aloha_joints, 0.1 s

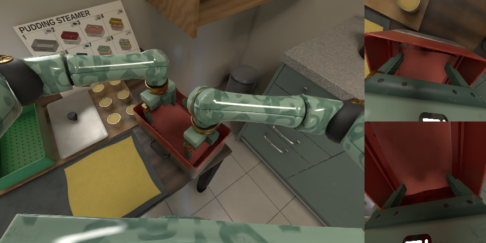R joints 70 22 -88 110 100 -112 77, 376 -48 853, 1 -1 -100, 73 -68 1, 103. L joints 84 22 -97 83 106 -92 138, 507 92 854, 0 0 -100, 73 -68 0, 105. Torso joints 327. Base. Head 2 57. Camera 141 2 1350, 55 2 -84, 4 -100 0
[1.462, 0.379, -1.687, 1.454, 1.852, -1.606, 2.410, 0.95, 1.223, 0.387, -1.529, 1.918, 1.737, -1.950, 1.336, 0.94, 0.327, 0.000, 0.000, 0.000, 0.036, 0.993]

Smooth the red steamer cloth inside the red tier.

[1.455, 0.380, -1.686, 1.451, 1.845, -1.598, 2.405, 0.95, 1.214, 0.387, -1.530, 1.913, 1.725, -1.943, 1.329, 0.94, 0.327, 0.000, 0.000, 0.000, 0.037, 0.993]
